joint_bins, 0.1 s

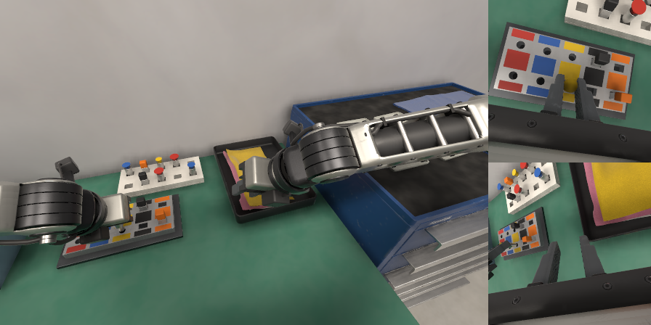R joints 93 62 -105 138 47 -55 -80, 411 -138 130, 56 32 -76, -5 -91 -42, 29. L joints 103 35 -125 116 -130 58 95, 482 130 69, 54 -3 -84, -5 -100 0, 17. Torso joints 402. Base. Head -20 40. Camera 120 -29 465, 72 -26 -64, -34 -94 0

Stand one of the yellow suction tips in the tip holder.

128 128 128 128 128 128 128 67 127 128 128 128 127 128 128 0 128 128 128 128 128 128
